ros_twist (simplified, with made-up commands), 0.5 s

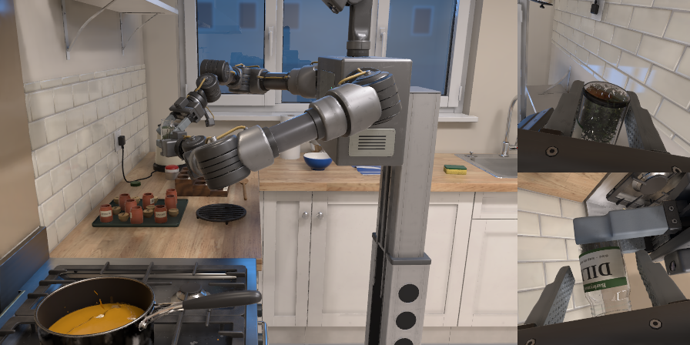R 601 -119 1239, 59 54 -60, -68 73 0, 66. L 605 -126 1204, 53 -85 -4, 85 53 0, 42. Base. Camera 383 1331 1496, -4 -97 -26, -100 4 1

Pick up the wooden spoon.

right_twist: {linear: {x: -0.084, y: -0.132, z: 0.040}, angular: {x: -0.20, y: -0.01, z: 0.05}}
right_gripper: {position: 0.045}
left_twist: {linear: {x: 0.000, y: 0.000, z: 0.000}, angular: {x: 0.00, y: 0.00, z: 0.00}}
left_gripper: {position: 0.033}
cmd_vel: {linear: {x: 0.000, y: 0.000}, angular: {z: 0.000}}
